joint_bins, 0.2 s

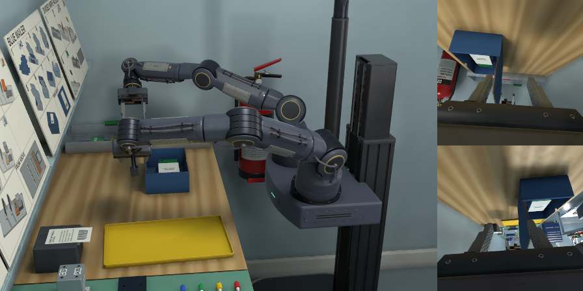R joints 15 64 -32 20 -123 -110 71, 635 -299 950, 0 77 -64, -100 0 0, 62. L joints 17 57 38 52 -2 74 -85, 633 85 950, -1 -76 -65, 100 -1 0, 62. Torso joints 437. Base. Camera 585 1734 1641, -12 -92 -37, -99 13 0

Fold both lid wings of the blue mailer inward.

128 128 128 127 128 128 128 143 127 129 128 126 128 129 128 145 128 128 128 128
